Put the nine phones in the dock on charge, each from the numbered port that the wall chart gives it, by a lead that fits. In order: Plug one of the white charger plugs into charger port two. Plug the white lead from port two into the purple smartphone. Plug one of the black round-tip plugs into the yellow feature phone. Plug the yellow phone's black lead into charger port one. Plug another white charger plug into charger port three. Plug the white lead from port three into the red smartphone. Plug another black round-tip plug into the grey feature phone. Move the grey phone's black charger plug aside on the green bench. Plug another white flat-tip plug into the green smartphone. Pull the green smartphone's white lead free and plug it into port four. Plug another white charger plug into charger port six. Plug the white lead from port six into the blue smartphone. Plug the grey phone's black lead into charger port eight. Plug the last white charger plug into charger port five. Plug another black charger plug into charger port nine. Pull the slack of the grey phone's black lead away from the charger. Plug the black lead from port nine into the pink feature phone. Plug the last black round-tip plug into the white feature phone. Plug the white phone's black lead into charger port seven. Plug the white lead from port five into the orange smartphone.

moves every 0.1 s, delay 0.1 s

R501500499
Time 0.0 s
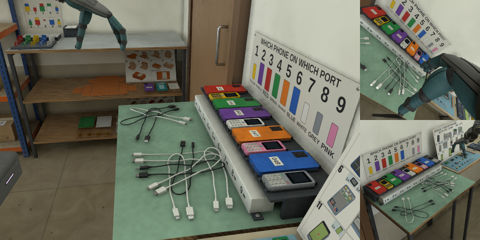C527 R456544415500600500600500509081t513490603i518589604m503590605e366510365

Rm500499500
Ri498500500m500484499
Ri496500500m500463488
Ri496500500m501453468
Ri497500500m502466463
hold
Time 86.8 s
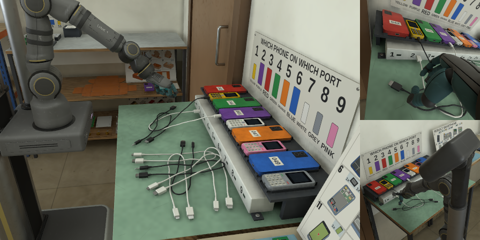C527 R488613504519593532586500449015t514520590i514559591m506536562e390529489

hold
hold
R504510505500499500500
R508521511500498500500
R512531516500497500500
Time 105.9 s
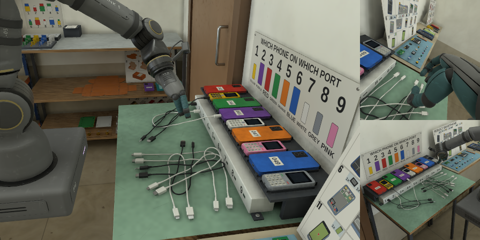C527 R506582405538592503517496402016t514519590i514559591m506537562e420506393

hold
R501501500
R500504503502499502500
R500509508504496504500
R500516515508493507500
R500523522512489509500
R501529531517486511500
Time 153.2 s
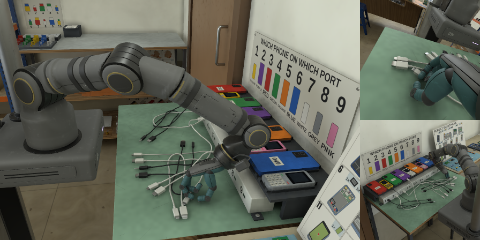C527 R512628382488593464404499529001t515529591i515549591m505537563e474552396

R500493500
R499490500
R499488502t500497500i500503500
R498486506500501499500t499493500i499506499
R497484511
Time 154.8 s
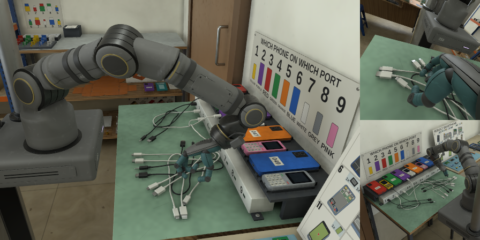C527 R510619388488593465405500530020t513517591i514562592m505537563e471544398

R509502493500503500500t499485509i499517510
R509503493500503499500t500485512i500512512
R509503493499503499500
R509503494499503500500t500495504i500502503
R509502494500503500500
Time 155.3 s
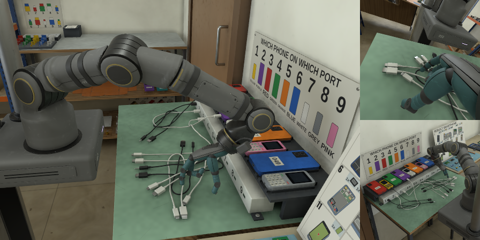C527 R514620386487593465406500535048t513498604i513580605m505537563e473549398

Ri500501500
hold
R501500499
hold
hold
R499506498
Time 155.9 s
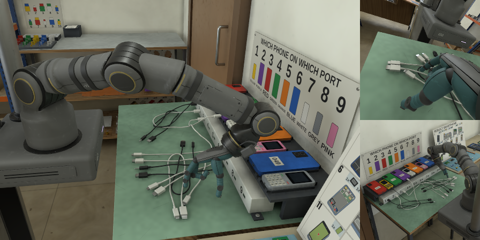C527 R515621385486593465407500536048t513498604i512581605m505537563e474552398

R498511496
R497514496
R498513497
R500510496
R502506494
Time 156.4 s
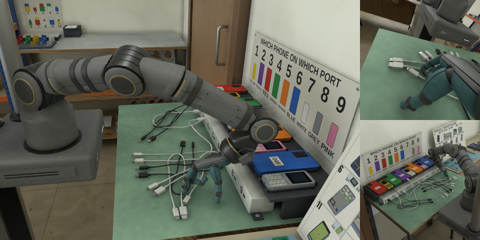C527 R515625383486593465407500536048t513498604i512581605m505537563e475554397

R503503492
R504502491
R506501490
R508500490
R510500490
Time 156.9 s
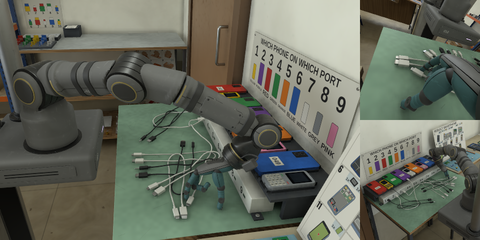C527 R517626380486593465407500536048t513498604i512581605m505537563e476558397

R511501491
R510501491500502501500e506532513
R511499495500501500500e507532517
R507492498499500500500t499500499
R503485503
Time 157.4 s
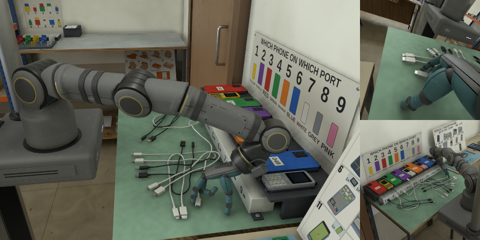C527 R521626377486593466407500537048t513498604i513581605m505537563e478569402

R498482505500498500500
R495485508500498500500t500501499i500498497e494468495
R493490510500497500500t500505494i500492490e495470494
R493493512500497500500t500512487i500489487e494474495
R493495513500497500500t500511488i500490490e494478496
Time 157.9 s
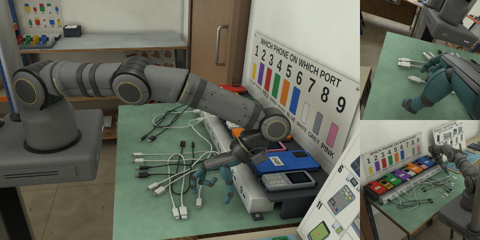C527 R519621380487593465406500534037t513505598i513571596m505537563e477558401

R493495513500497500500t501510493i501490496e494480497
R493495512500497500500t501509498i501490499
R493496512500497500500t502511500i501495500
R495497508t501507500i501495500
R497498505t500500499
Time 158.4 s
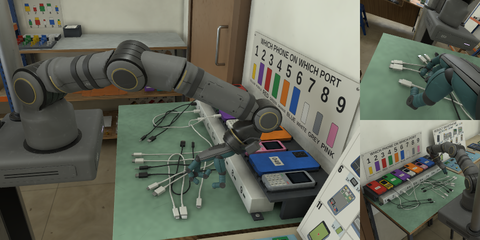C527 R517619385489593464405500530016t514520591i514560592m505537563e475550400

Ri500497500
Rt500501500
hold
Rt500500499i500498499
Rt500503499i501495498m500500498
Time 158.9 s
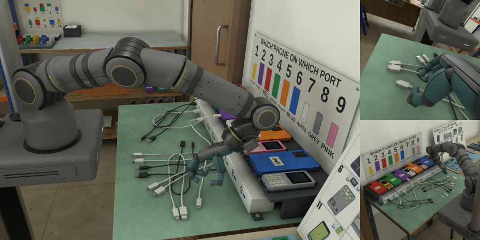C527 R516619385489593464405500530014t514520590i514557592m505537563e474550400

Rt500501500i500501500m500499500
R499503498500497500500i500502501
R497508495500493500500m500500501
R494513492500489500500
R493517490500486500500
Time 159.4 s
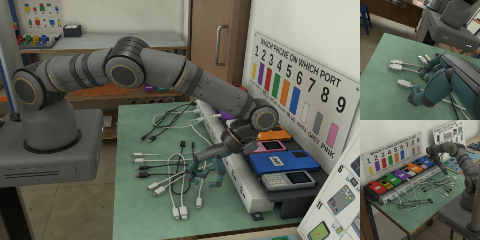C527 R516621384491593463403500524013t514522590i515557592m505536563e474549400

R493518491501486500500
R494517493501489500500
R496516496500493500500
R498515498
R500512499
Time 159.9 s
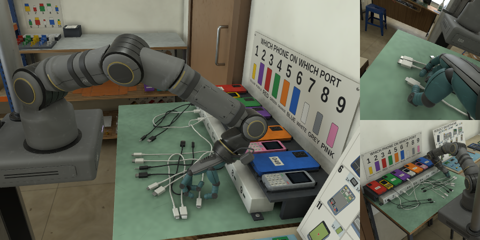C527 R514628381496593463401500511013t514522590i515557592m505536563e474548399

R500507500
hold
R500501500
Rt500505500i500495500
hold
Ri500495500
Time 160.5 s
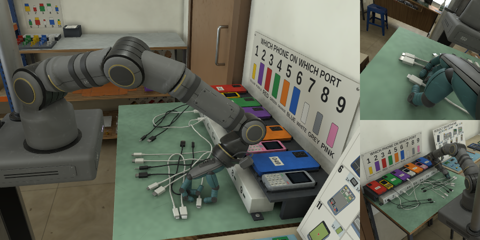C527 R514630381496593462401500510010t514523590i515554592m505536563e474549399

Ri501495500
Rt500502500i501495500
Rt500502500i501495500
Rt500499500i499500500
Rt500500499i500498499m500500499
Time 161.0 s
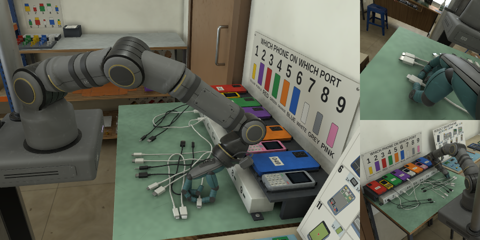C527 R514630381496593462401500510003t515526590i516548592m505537563e474549399

Rt500502499i500497498m500500497
hold
Rt500504499i500497499m500500497
Rt500502500m500500497
Ri500498500
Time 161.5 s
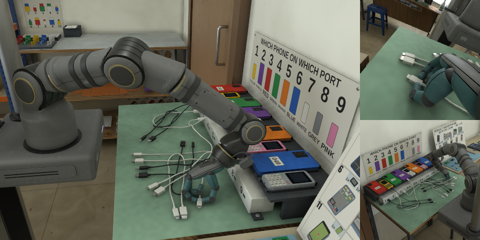C527 R514630381496593463401500510003t515527590i515548591m505537559e474549399

Rm500500498
hold
Rt500503499i500497499
R501499501t500505499i501495498
R502490505500497500500t501509497i502492496
R504480510500495500500t501513494i502488493m500501498
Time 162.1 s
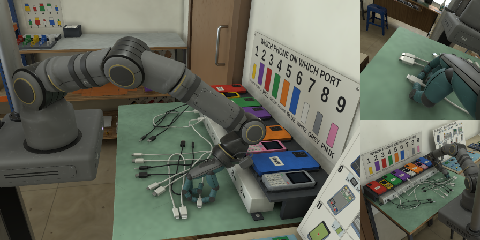C527 R514630382496593463401500510003t515527590i515547592m506537557e474549399

R506470515500492500500t501509496i501491495m500500498
R507466517500491500500t501505498i500494497m500500498
R510464520500489500500m500500498
R514464523500486500500
R519463528500483500500m500501499
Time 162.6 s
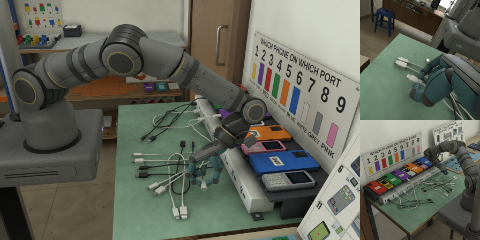C527 R517617388501593462400500498003t515527590i516547592m506537554e472542404

R522463530500480500500
R525462532500477500500
R525463534500476500500
R523467535500476500500
R519472536500476500500
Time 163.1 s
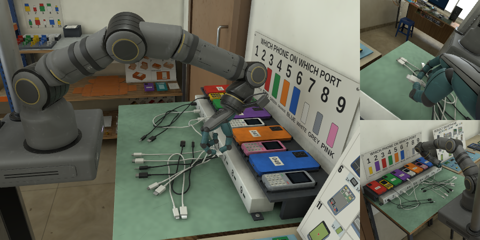C527 R526602401512593465405500469003t515527590i516547592m505538553e472538413

R514480537500476500500
R509487538500476500500
R504493539500476500500
R502495539500476500500
R501496539500476500500
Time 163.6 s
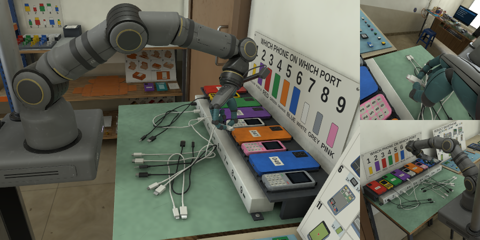C527 R531596417523593471421500439003t515527590i516547592m505538553e470534420

R501496539500476500500i500494496
R501496540500475500500
R502496539500476500500
R501497535500478500500
R501498530500481500500
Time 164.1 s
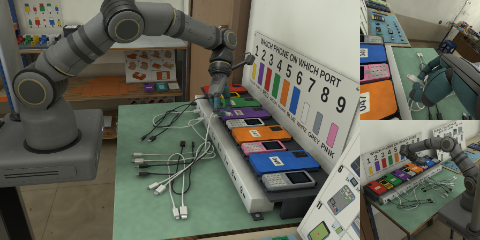C527 R532594433531593480446500416003t515527591i515547592m506538553e466530425

R501498520
hold
R501499503501498500500
hold
hold
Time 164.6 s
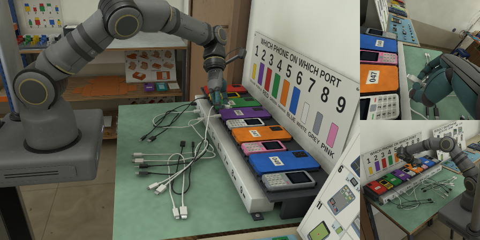C527 R533594440534593485458500409003t515527591i515547592m506538553e466529426

R500500499500500500500
hold
hold
R500500498
hold
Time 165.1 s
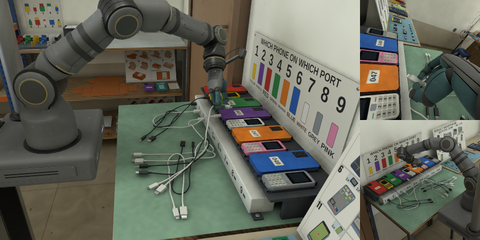C527 R533594440534593485459500409003t515527591i515547592m506538553e466529426

hold
hold
R500499499
hold
hold
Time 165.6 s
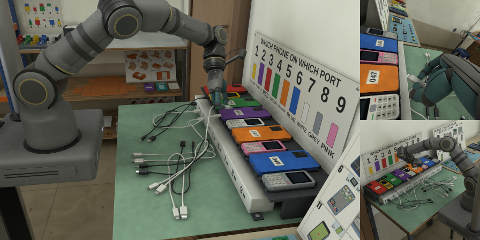C527 R533594440534593485459500409003t515527591i515547592m506538553e466529426

hold
hold
hold
hold
hold
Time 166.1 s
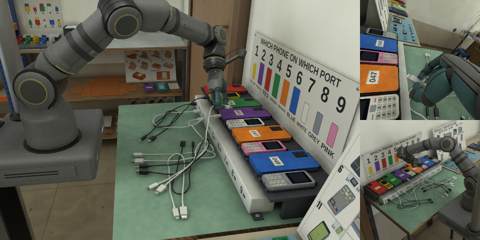C527 R532594439534593485459500409003t515527591i515547592m506538553e465529426

hold
hold
R501491507500497500500
R502482515500493500500
R503475522500490500500
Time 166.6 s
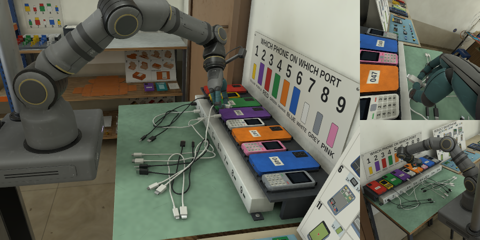C527 R533592441534593486461500408003t515527591i515547592m506538553e465529427

R503472525500489500500
R503472526500489500500
R503472525500490500500
R503471525500490500500
R503471525500490500500
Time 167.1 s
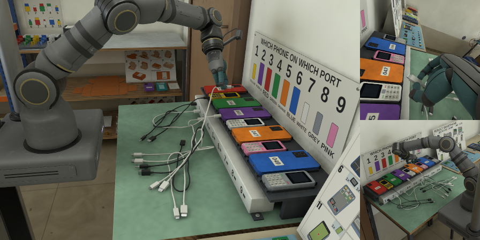C527 R534580452536593491475500403003t515527591i515547592m506538553e463527431

R502472525500489500500
R502475523500490500500
R502482516500493499500
hold
R501496502
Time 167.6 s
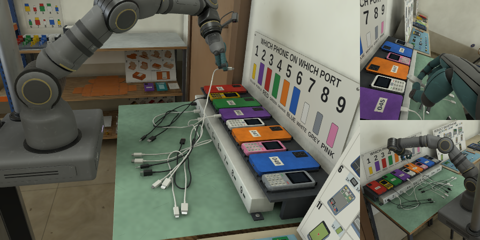C527 R535571460537593495487500401003t515527591i515547592m506538553e462527435

hold
hold
hold
hold
hold
R494508505500498500500
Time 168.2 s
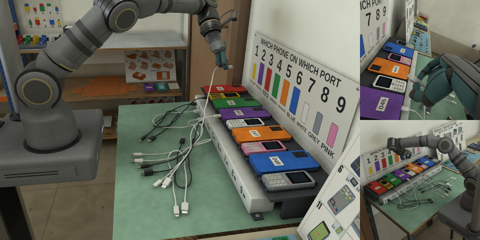C527 R535571461538593495487500401003t515527591i515547592m506538553e462527435

R488516512500496501500t500506497i502493496
R483523517500495501500
R481525519500494500500
R481527519500494500500
R481527519500494500500
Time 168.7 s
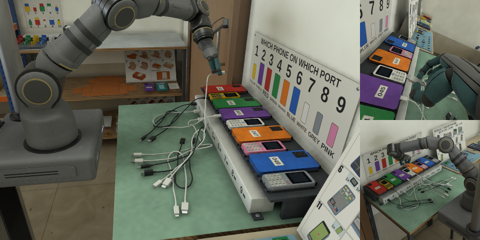C527 R529580467538593497494500400003t515527590i517547592m506538553e460526435

R481527519501494501500
R481526519501494501500
R480526519500494500500
R480526519500493500500
R481526519500494500500
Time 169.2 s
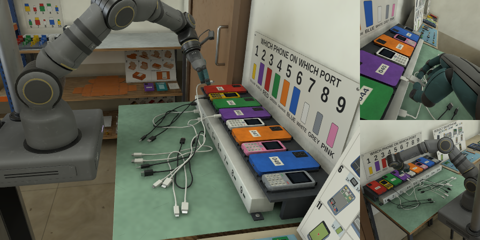C527 R521591475538593500503499400003t515527590i517547592m506538553e460526438

R483524517501494500500
R488517512
R493509506
R497503501500499501500
hold
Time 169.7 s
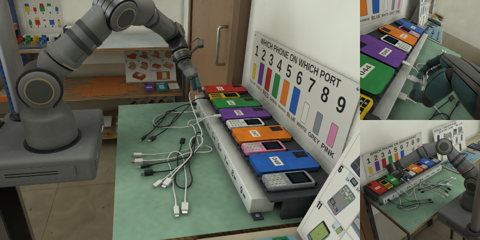C527 R516597480538593503508500400003t515527590i517547592m506538553e460527440

hold
hold
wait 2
B500502500
B500512500
B500524500
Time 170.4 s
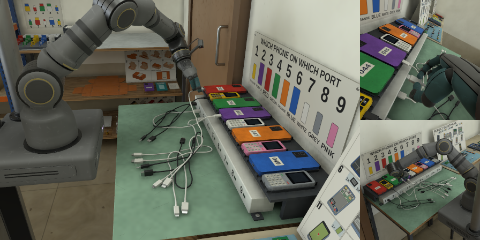C527 R516597481537593503508500400003t515527590i517547592m506538553e460527441

R500500503 B499530501
Rt502506498 B499525501
hold
hold
hold
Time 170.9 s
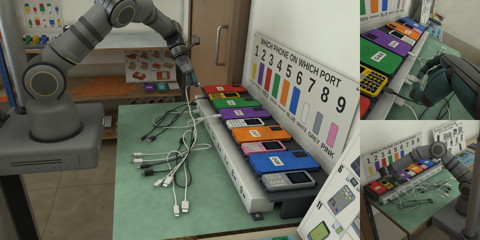C527 R514597491537593503508500400003t515527590i517547592m506538553e458527451

hold
hold
hold
hold
hold
hold
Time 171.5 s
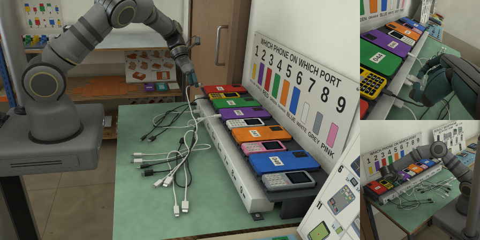C527 R514597491537593503508500400003t515527590i517547592m506538553e458527451

hold
hold
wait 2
R497504508500499500500
R494508517500498500500
R491511526500497500500
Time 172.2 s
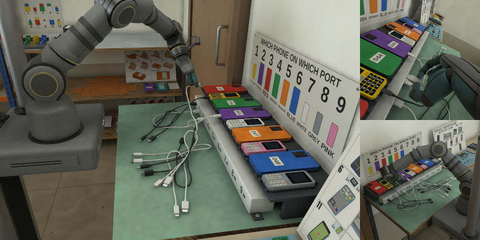C527 R513598492537593503509500400003t515527590i517547592m506538553e458528452

R490513529500497500500
R490514530501496500500
R491516529500496500500
R493518526
R495520523500498500500
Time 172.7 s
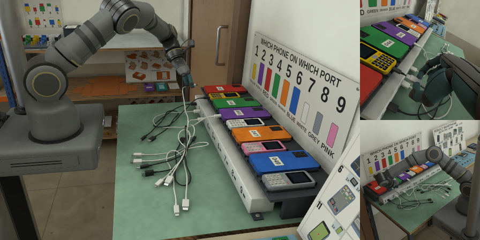C527 R509604504537593505514500401003t515527590i517547592m506538553e459535460

R497522519500498501500
R499521515
R500515509
hold
R500503501500500500500
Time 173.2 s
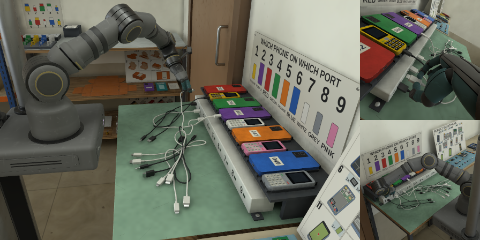C527 R508612511536593505516499401003t515527590i517547592m506538553e460542466

hold
hold
hold
hold
hold
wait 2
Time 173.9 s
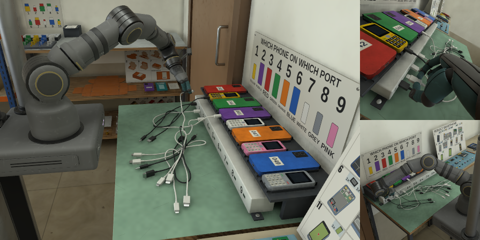C527 R508612512536593505516499401003t515527590i517547592m506538553e460542466

hold
hold
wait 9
R501499499
R506499500500501501500
R512499501499502502500
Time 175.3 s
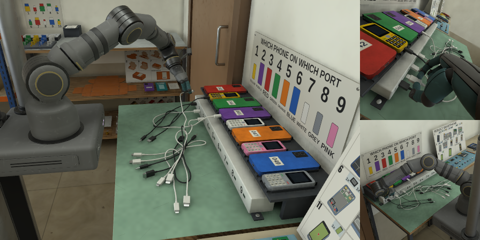C527 R508612512536593505516499401003t515527590i517547592m506538553e460542466

R517499502499503502500
R518500502499503502500
R519500502500503502500
R518500502500503503500t503507497i500493495
R515499502i500493496
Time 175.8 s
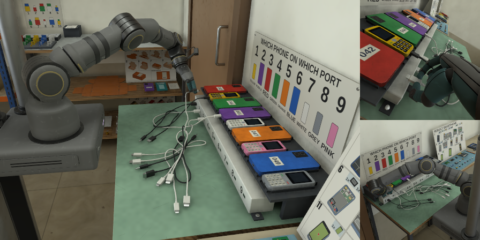C527 R515612513533594502512498401003t515527590i517547592m506538553e460550470

R512499501t502506498
R509499500
R507499500
R505500500
hold
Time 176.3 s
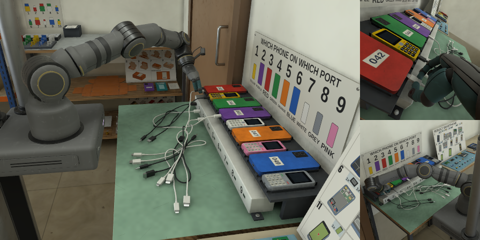C527 R519612513531595502510498401003t517527591i517547592m506538553e460554472

Rt501508497i501492496
Rt501510496i501491495
Rt502511495i501490493
Rt502512495i500488492
Rt502513494i501487491
